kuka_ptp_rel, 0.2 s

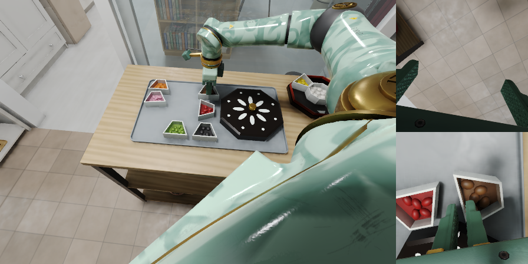R joints 80 64 -88 92 -126 89 -41, 487 -399 63, -1 0 -100, 69 -72 0, 12. L joints 16 85 -20 130 107 -99 72, 342 384 121, 0 0 -100, 0 100 0, 110. Torso joints 288. Base. Camera 138 -45 550, 40 -34 -85, -65 -76 0

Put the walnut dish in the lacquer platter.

R: PTP_REL {A1 -1.38, A2 -0.64, A3 -0.02, A4 -1.09, A5 0.06, A6 -1.68, A7 0.39}
L: PTP_REL {A1 -0.05, A2 0.08, A3 0.01, A4 0.02, A5 -0.03, A6 0.12, A7 -0.04}
